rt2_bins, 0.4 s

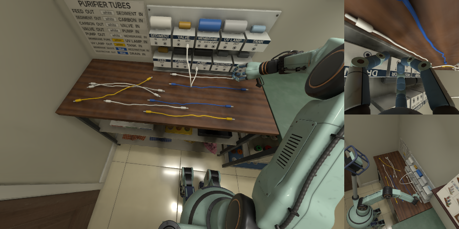R 635 -99 75, 50 49 -71, -44 85 28, 18, tips 0 -37 147, 6 3 146, -7 2 145. Base. Head 6 60. Camera 45 217 565, 49 5 -87, 10 -100 0

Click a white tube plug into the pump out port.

0 148 128 98 128 128 128 229 128 128 128 128 128 128 128 128 128 128 128 128 128 128
